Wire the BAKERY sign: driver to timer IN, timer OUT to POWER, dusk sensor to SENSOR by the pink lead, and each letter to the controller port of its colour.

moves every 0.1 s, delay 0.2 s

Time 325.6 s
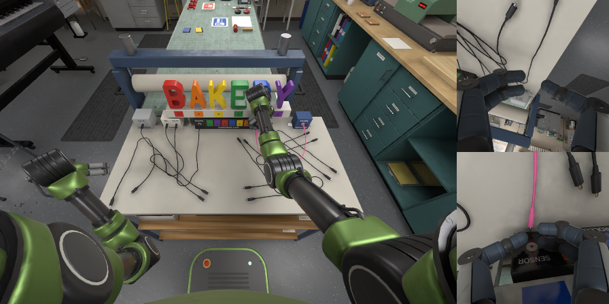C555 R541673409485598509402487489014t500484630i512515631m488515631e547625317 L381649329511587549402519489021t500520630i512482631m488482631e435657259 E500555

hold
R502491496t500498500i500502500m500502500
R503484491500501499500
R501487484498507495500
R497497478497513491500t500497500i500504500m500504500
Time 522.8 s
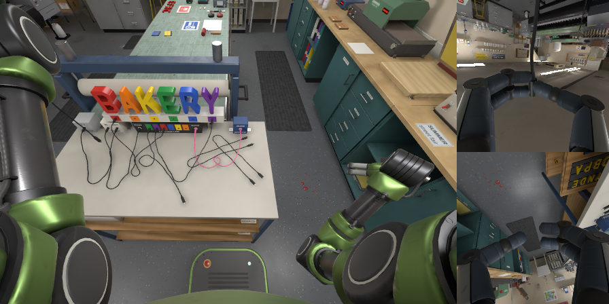C555 R625649331488586549402481510018t500482630i512517630m488517630e573657260 L365462348434521572426500432002t500509625i512490630m488490630e412536325 E500555

hold
hold
hold
hold
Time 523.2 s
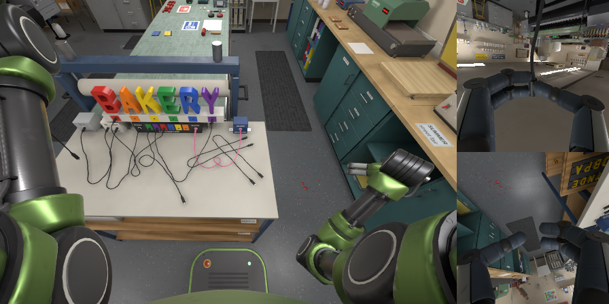C555 R625649331488586549402481510018t500482630i512517630m488517630e573657260 L365462348434521572426500432002t500509625i512490630m488490630e412536325 E500555

hold
hold
hold
hold
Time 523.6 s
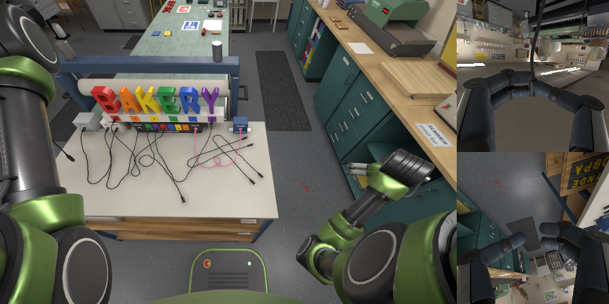C555 R625649331488586549402481510018t500482630i512517630m488517630e573657260 L365462348434521572426500432002t500509625i512490630m488490630e412536325 E500555

hold
hold
hold
hold
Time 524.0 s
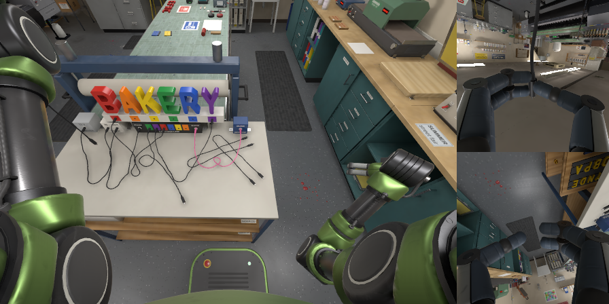C555 R625649331488586549402481510018t500482630i512517630m488517630e573657260 L365462348434521572426500432002t500509625i512490630m488490630e412536325 E500555

hold
hold
hold
hold
